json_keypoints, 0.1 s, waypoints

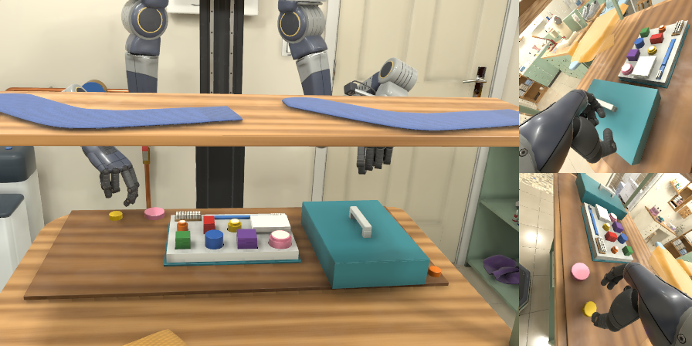R 380 -256 69, 0 1 -100, 62 79 1, 52, tips 15 13 125, 24 80 126, 6 81 125, -10 40 66, -22 39 60. L 454 309 151, 0 0 -100, -82 58 0, 11, tips 18 -28 107, 17 -66 108, 6 -44 74, -10 -40 66, -21 -39 60. Base. Camera 1468 -67 541, -93 12 -35, 11 99 4
{"right": {"points": [380.0, -256.3, 189.1, 358.0, -283.9, 68.8, 402.7, -227.2, 69.3], "thumb": [15.4, 13.2, 124.7], "index": [24.0, 80.0, 125.7], "middle": [6.5, 80.6, 125.3], "ring": [-9.9, 40.0, 65.7], "little": [-21.6, 39.3, 59.5]}, "left": {"points": [454.5, 309.0, 271.4, 441.7, 318.1, 151.4, 467.3, 300.1, 151.4], "thumb": [17.7, -28.3, 106.6], "index": [17.4, -65.8, 107.7], "middle": [6.4, -43.6, 74.1], "ring": [-9.7, -40.3, 66.1], "little": [-21.0, -38.8, 59.8]}, "base": [0.0, 0.0, 0.000]}

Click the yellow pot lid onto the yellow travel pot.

{"right": {"points": [375.3, -265.8, 168.7, 351.6, -293.8, 48.8, 397.9, -237.9, 48.6], "thumb": [15.5, 13.3, 124.7], "index": [24.0, 79.9, 125.7], "ring": [-10.0, 40.2, 65.5], "little": [-21.5, 39.3, 58.9]}, "left": {"points": [455.2, 310.6, 270.9, 441.8, 319.2, 150.9, 467.8, 301.0, 150.9], "thumb": [17.8, -28.3, 106.6], "index": [17.2, -65.4, 107.6], "middle": [6.4, -43.8, 74.1], "ring": [-9.8, -40.5, 65.4], "little": [-20.7, -38.7, 59.7]}, "base": [-0.3, -0.3, 0.000]}
